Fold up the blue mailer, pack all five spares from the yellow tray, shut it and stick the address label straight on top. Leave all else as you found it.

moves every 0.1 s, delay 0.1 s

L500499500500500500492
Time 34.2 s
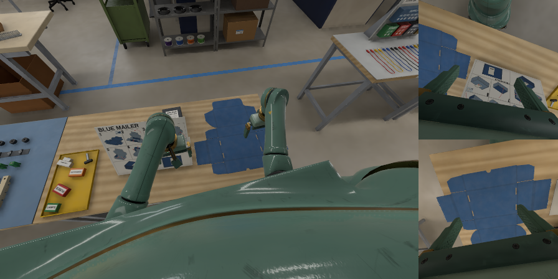C561 R554658344500600500403500475110e548612272 L465651310499600500403500474110e443612243 E485561

L493489506498509497500
L482472516496522493483
L478464521495527491500e492488532
L479468520496525491500e464483537
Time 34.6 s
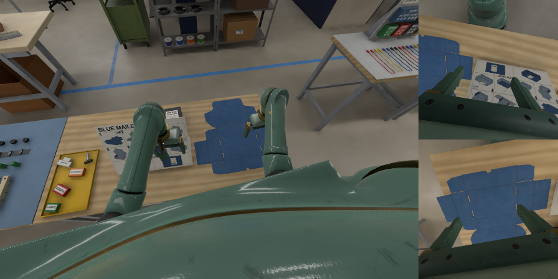C561 R554658344500600500403500475110e548612272 L460643315506600496400506495093e443610247 E485561

L480471518496523492492e443476538
L478468517495525492500e438464540
R500499499 L474462520494528491492e442451543
L472458522493531489500e453443542
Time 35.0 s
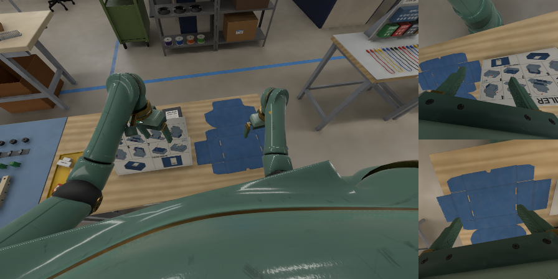C561 R554658344500600500403500475110e548612272 L452631322514598487405517527085e423600264 E485561

L471457523493532488491e466439539
L471457524494532489500e479436536
L470457523494531489492e492434534
L473461520495528490500e504441529
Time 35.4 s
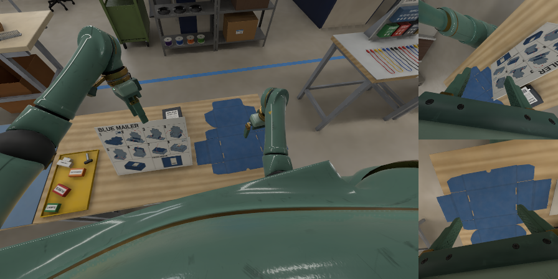C561 R554658344500600500403500475110e548612272 L440613332518593469433535565068e408574281 E485561

L479468517496522492500e515453522
L482474514497519494500e524460521
L484478512497517495500e535465517
L491486507499510497500
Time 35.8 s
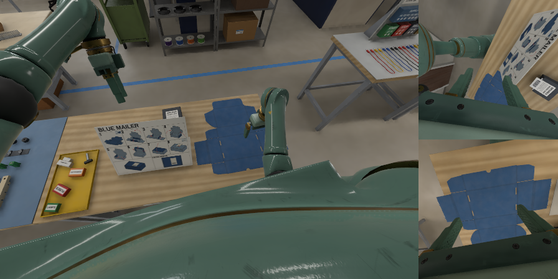C561 R554658344500600500403500475110e548612272 L430598340517588455465547581060e414551292 E485561

hold
hold
hold
hold
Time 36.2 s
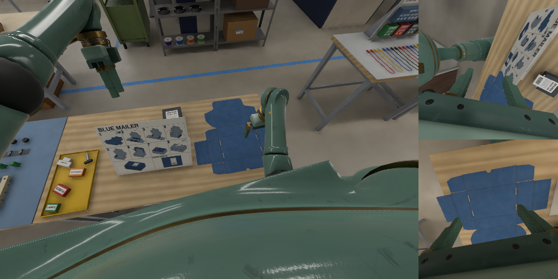C561 R554658344500600500403500475110e548612272 L427595342515587453474549583060e420546295 E485561

hold
hold
L501500499
hold
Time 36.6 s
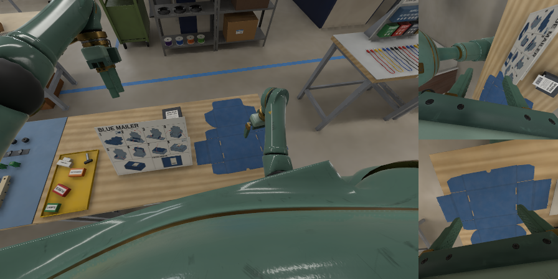C561 R554658344500600500403500475110e548612272 L427595342515587453474549583060e420546295 E485561

hold
hold
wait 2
R500499500500498500500
R500497501501495499500
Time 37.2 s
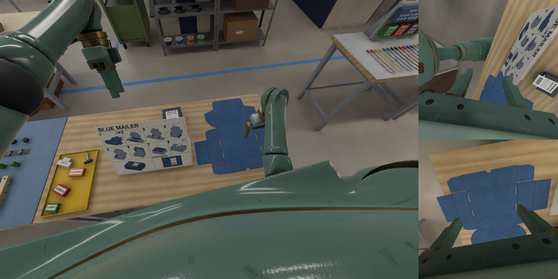C561 R554658344500600500403500475110e548612272 L428595342515587453474549583060e420546295 E485561

R501496503502492498500
R502495504502488497500
R502494505502485496500
R501493506503481496500e511500500
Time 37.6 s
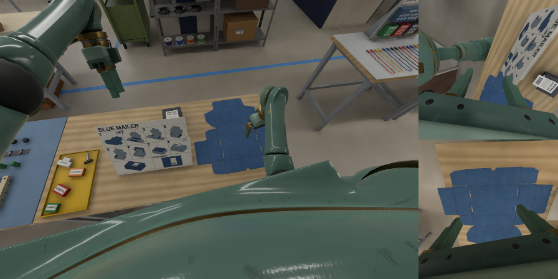C561 R555657346503600503408504461110e549612272 L428595342515587453474549583060e420546295 E485561

R501492507503478495500e514501500
R500491506502475493500e514501501
R499491506502471493500e515500501
R498491505502468492500e516500500
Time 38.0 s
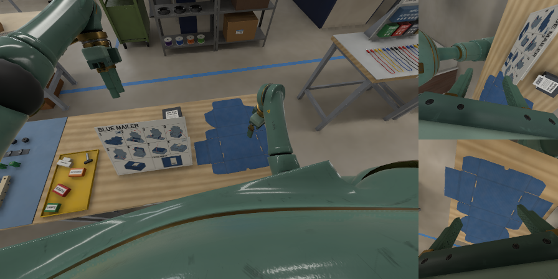C561 R555654348509599508425512435110e555612273 L428595342515587453474549583060e420546295 E485561

R497492504501465490500e517500500
R495493502499462489500e519499500
R494494500498460488500e520498500
R493496497497457487500e521498499
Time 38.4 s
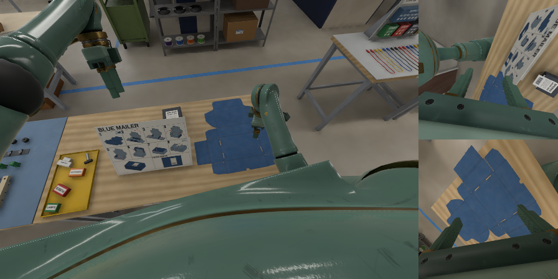C561 R553650350518597517479521404110e563612273 L428595342515587453474549583060e420546295 E485561

R492498493495454486500e523497499
R492500490494451484500e524496499
R492502489493448482500e525495499
R492503491493446480500
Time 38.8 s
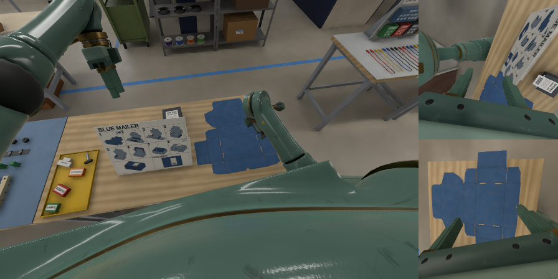C561 R550650347526593526552510415110e573611272 L428595342515587453474549583060e420546295 E485561

R492500495494443477500
R490494505498438472500
R485483520504433466500
R475468536513431462500
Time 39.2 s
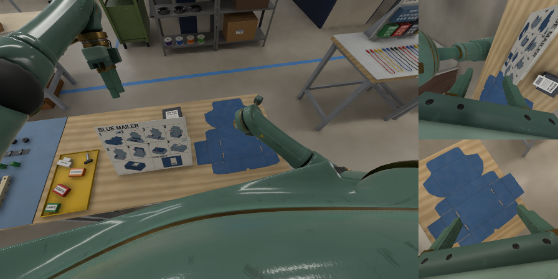C561 R546648347529583547596473489110e583607273 L428595342515587453474549583060e420546295 E485561

R462453546522434462500
R451442545528442465500
R442434537532448467500
R436428526534452469500e505485522
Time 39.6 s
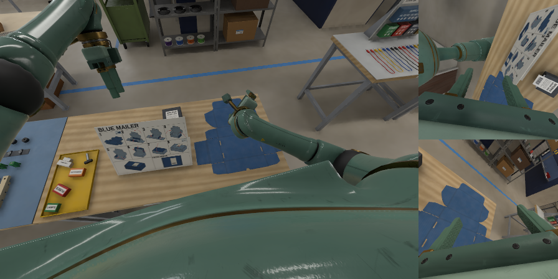C561 R531631364508554584552426542110e591600282 L428595342515587453474549583060e420546295 E485561

R432427513536455471500e503485521
R431428500539458473500e502483522
R432431487540460475500e500482523
R435438475541462475500e499481524
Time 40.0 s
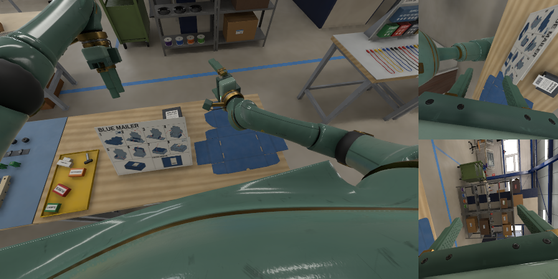C561 R499597369454507588484401499110e592593292 L428595342515587453474549583060e420546295 E485561

R440446464541464476500e498480523
R447456456542465477500e497479522
R456467451542466477500e497478521
R466480449542468477500
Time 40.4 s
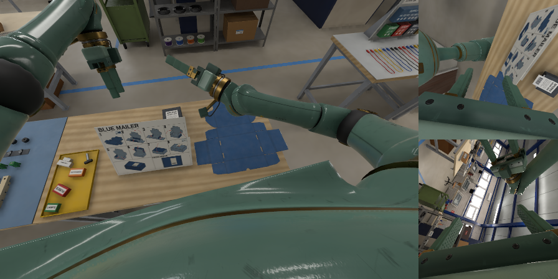C561 R474577353414488549470434431110e591585302 L428595342515587453474549583060e420546295 E485561

R476491450542469477500
R485503453541470477500e498477517
R494511458540471478500e498476516
R503517465539472478500
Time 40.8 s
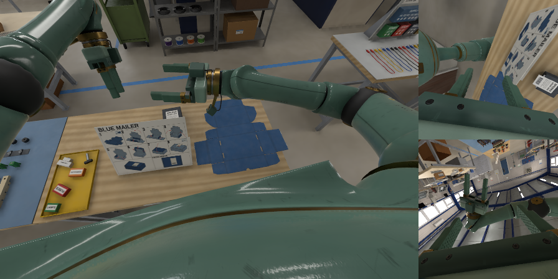C561 R465575334400502507493489401110e590575310 L428595342515587453474549583060e420546295 E485561

R511522474538473478500
R519525482536474479500
R525525491534475479500
R529523499532476479500
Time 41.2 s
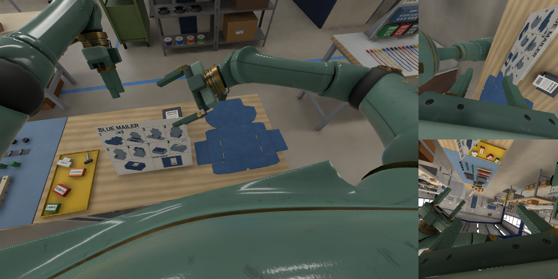C561 R471587321413543477542544421110e590565315 L428595342515587453474549583060e420546295 E485561

R532521506530478479500
R534518512528479479500
R535514517526480480500
R535509520524482480500
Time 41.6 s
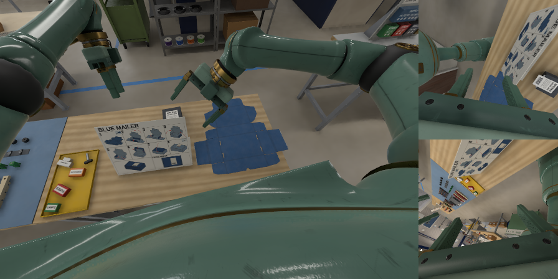C561 R486597325439577479577551463110e590556319 L428595342515587453474549583060e420546295 E485561

R535505522522483481500
R533501523520485482500
R531497524517487483500
R528494523515488484500e500487502
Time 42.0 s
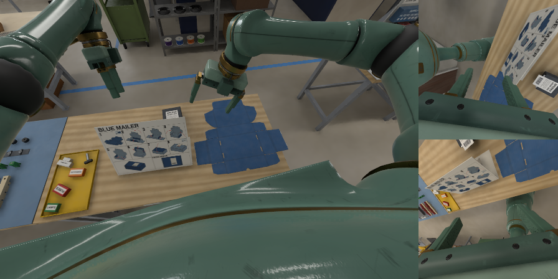C561 R501599334467594494594533499110e590548320 L428595342515587453474549583060e420546295 E485561

R525493521513490486500e500491501
R522492519512492487500e500492501
R518492516510493489500
R514492513508494491500
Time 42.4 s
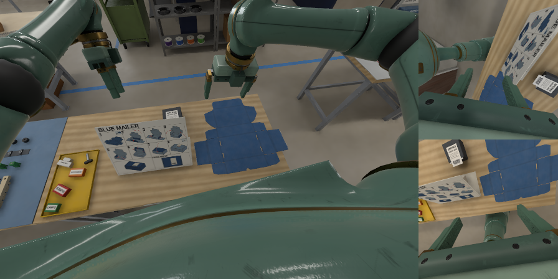C561 R512598342484599507598514516110e591543320 L428595342515587453474549583060e420546295 E485561

R511492511506496493500
R508494507505497495500
R505496504503498497500
hold
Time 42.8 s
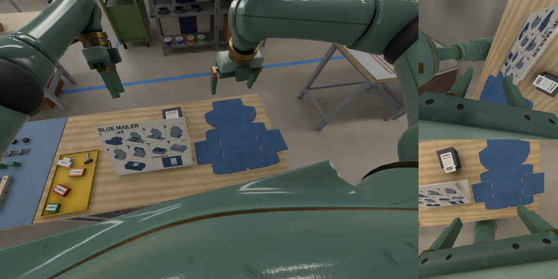C561 R517595347494599516597502525110e591540321 L428595342515587453474549583060e420546295 E485561

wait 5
R500499499
hold
hold
hold
B502503498
B506509493
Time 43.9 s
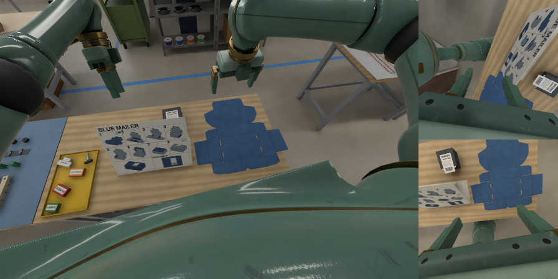C561 R517594347495598517597500525110e590540321 L428595342515587453474549583060e420546295 E485561

B510516486
R497500501500500499500 B515523481
B519529477
B521532474
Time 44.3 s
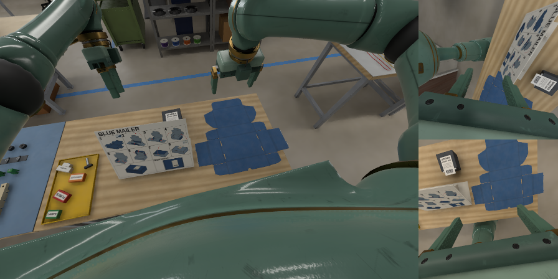C561 R517594347495598517597500525110e589540321 L427595342515587453474549583060e419546295 E485561

B522533473
B521532474
R501500499 B518528477
B515523482
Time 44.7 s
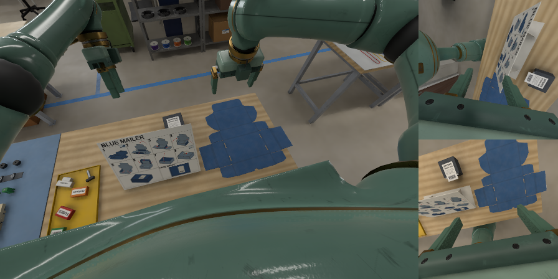C561 R518594347496599517597500525110e591540321 L428595342515587453474549583060e420546295 E485561

B511517487
B506509493
hold
hold
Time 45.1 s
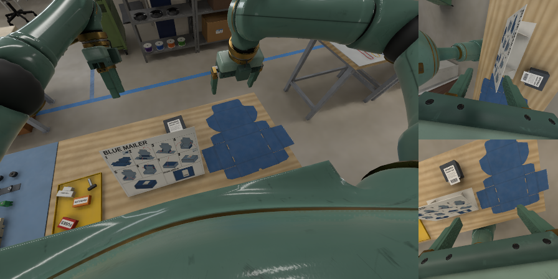C561 R518595347496599517597500525110e591540320 L428595341515587453474549583060e421546294 E485561

hold
hold
hold
hold
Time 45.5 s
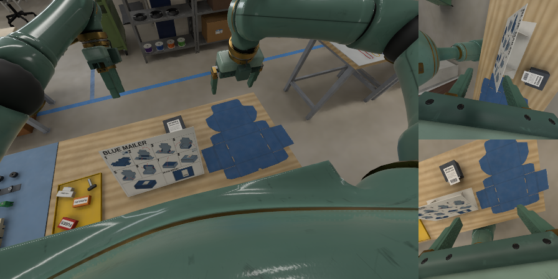C561 R517594347496598517597500525110e590540321 L428595342515587453474549583060e419546295 E485561

R500503499e500504500 L501503499e499502501
R501509499e500510500 L502508499e499506500
R501514499e500516500 L501514500e499512500
R500519500e500521500 L499519500e499518500
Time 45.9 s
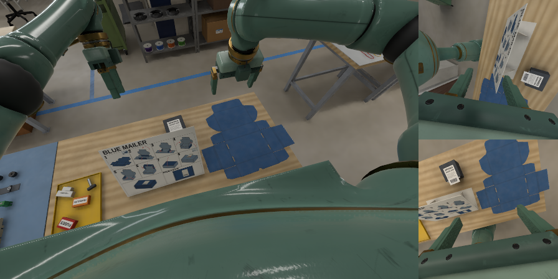C561 R517595347496599517597500525110e590540321 L428595341515587453474549583060e420546295 E485561

R500524500e500524500 L499524500e500521500
R500526500e500525500 L500526500e501522500
R500523499e500523500 L500523499e499522501
R500520499e500521500 L500520499e498520500
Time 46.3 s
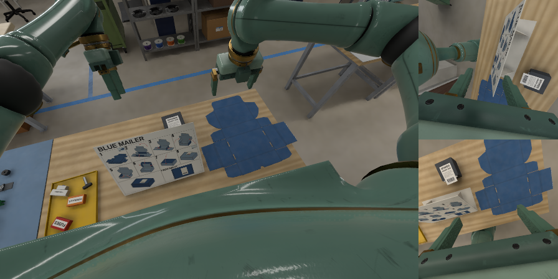C561 R518596347496599517597500525110e590542321 L428597341515587453474549583060e420546295 E485561

R500519499e500521500 L500519499e498520501
R500518500e500520500 L500518500e498519500
R500520500e500521500 L500521500e498520500
R500520500e500521501 L500520500e498520500
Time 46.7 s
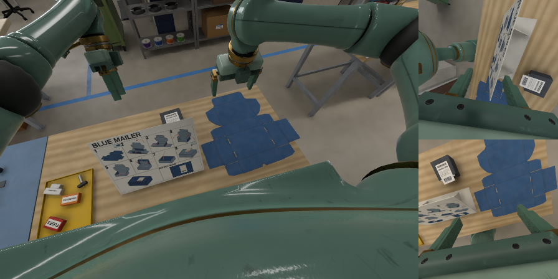C561 R518596347496599517597500525110e590542321 L428597341515587453474549583060e419546295 E485561

R500521499e500522501 L500521499e497521500
R500521499e500522501 L500520499e497521500
R500519499e500521501 L500519499e497520500
R500518499e500519501 L500519499e497519500
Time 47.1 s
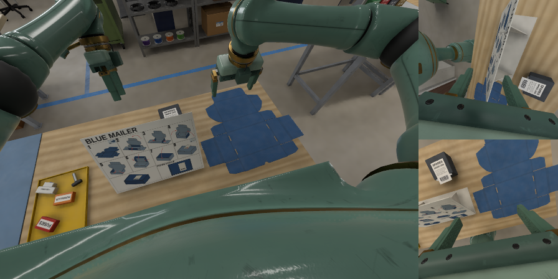C561 R518596346496599517597500525110e590542320 L428597341515587453474549583060e418546294 E485561

R501517500e500518501 L500517500e498517500
R501517500e500518501 L500517500e497517501
R500519499e500520501 L500518499e495519500
R500518499e500519501 L500517499e495518500
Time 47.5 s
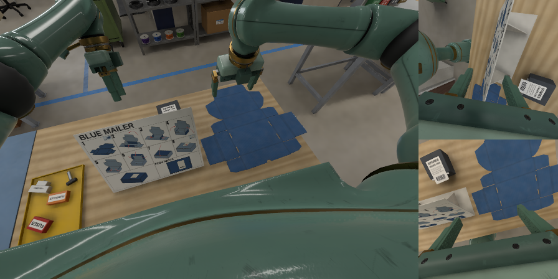C561 R518596346496599517597500525110e591542320 L428597340515587453474549583060e417545294 E485561

R500513499e500516501 L500513499e495514500
R500508499e500511501 L500508499e495509500
L500502500e497502499
Le500501500
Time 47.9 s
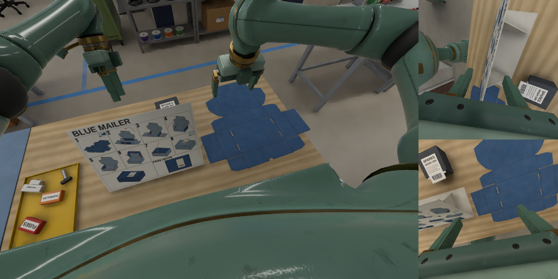C561 R518595345496599517597500525110e591542320 L428596339515587453474549583060e415545293 E485561

hold
hold
hold
E505499
E526495
